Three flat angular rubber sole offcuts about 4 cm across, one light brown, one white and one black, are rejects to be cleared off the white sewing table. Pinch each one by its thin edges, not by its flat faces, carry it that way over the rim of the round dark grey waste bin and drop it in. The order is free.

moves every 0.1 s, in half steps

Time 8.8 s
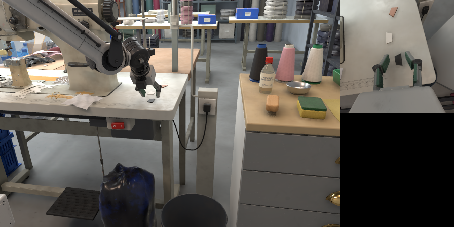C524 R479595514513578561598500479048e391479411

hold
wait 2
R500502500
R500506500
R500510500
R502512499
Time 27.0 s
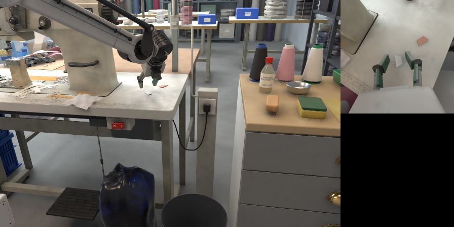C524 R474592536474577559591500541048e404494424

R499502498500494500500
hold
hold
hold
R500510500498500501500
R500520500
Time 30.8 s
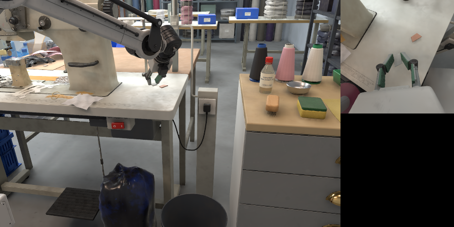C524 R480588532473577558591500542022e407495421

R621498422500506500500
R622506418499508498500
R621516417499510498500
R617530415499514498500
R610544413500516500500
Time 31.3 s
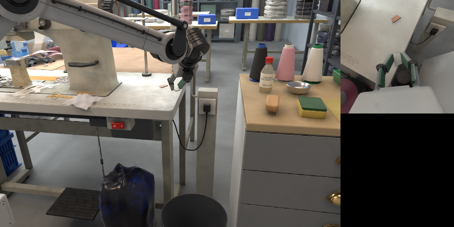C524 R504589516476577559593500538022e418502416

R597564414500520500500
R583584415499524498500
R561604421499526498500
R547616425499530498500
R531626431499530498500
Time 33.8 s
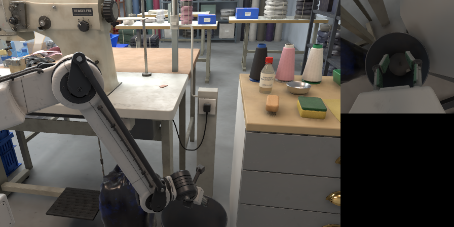C524 R523691468526577558591500459049e446549409

hold
hold
hold
R504484510
R509464519
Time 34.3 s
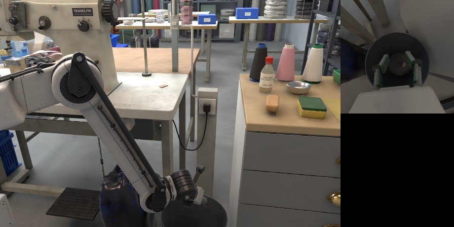C524 R523691468526577558591500459049e445548409

R513434534500502500500
R519408544
R521390555
R523378560
R522374563502502499500
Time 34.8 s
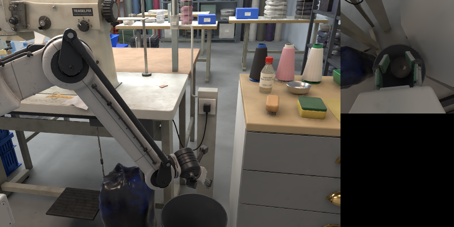C524 R527674477526578557591500459049e441536412

R522372563
R521372564502504499500
R519372565
R517372565502504499500
R513372568
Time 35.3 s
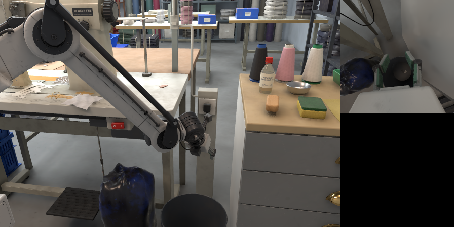C524 R531648490527578557590500457049e433520414

R509372569
R505374570503504497500
R499376572
R495376573503504497500
R487378577502504499500
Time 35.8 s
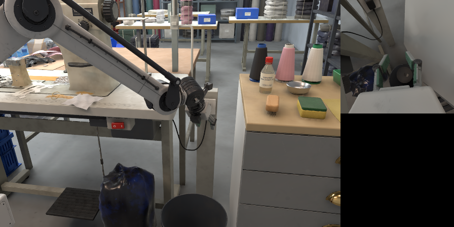C524 R533625503529577557589500455049e424509417

R480382581502504499500
R470388584
R461392586504504499500
R451400590
R439410592503504497500
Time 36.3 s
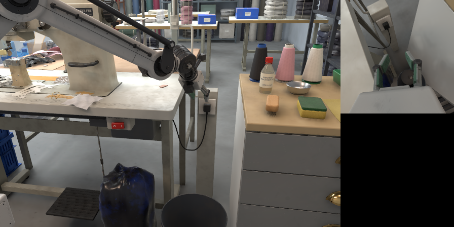C524 R528602519530577557588500453049e414500420

R428424597
R418436598502504499500
R408452598
R402466598
R396486597
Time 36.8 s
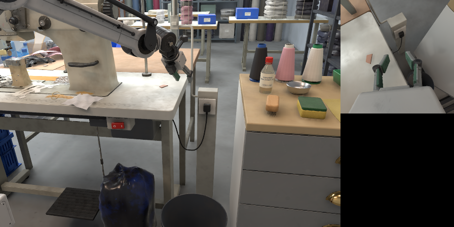C524 R510587541532576557587500451048e403495426

R397502592502500499500
R405520582
R418530571
R441534551
R461530534
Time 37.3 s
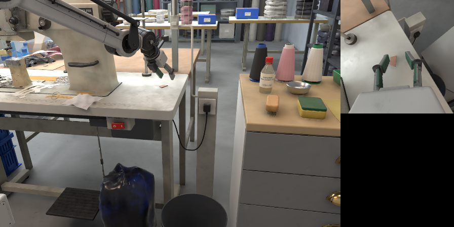C524 R493590557533575557587499451049e397495433

R478520517
hold
hold
R498500501
hold
hold
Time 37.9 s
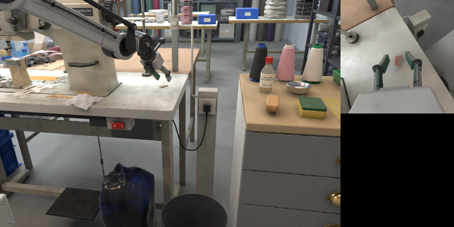C524 R490593559533575557587499451049e396496434

R500508500503502500500
R500518500503504500500
R500530500
R500536500
R500532500
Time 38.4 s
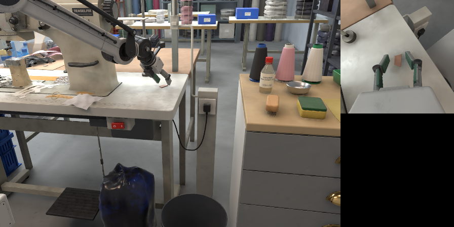C524 R490597559534575558586500449048e397498435

R500524500
R500514500
hold
hold
R500504500500500500490
R500504500500500500490
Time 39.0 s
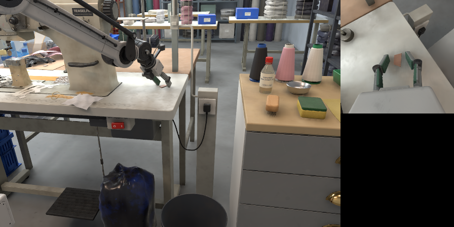C524 R490599559534574558586500449047e397499436

R500504500500500500490
R500504500498500501490
R501504502498500501490
R501504502500500500490
R501504502500500500490
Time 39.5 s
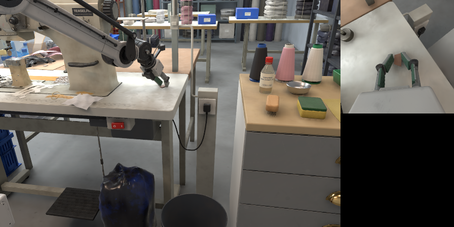C524 R490599559534575558586500449024e397499436

R500504503500500500476
hold
hold
R501498502
R501486502
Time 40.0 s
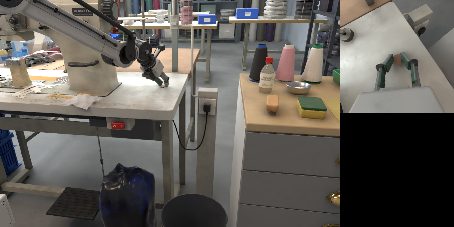C524 R490599559534574558586500449022e397499436

R501468502
R500450500
R499446498
R499450498
R500464500
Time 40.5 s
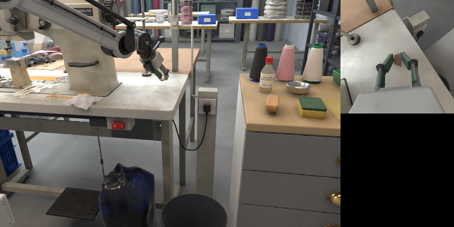C524 R490591559534575557586500449022e395495434

hold
hold
hold
hold
R515498487
R535496473
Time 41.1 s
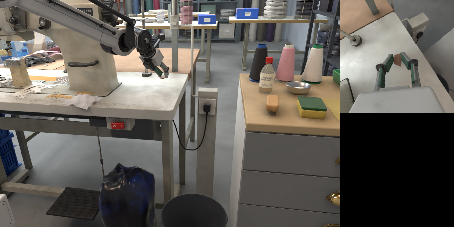C524 R490588559534575558586500449022e395494433

R565496449
R589498431
R604504415
R610510407
R608522402
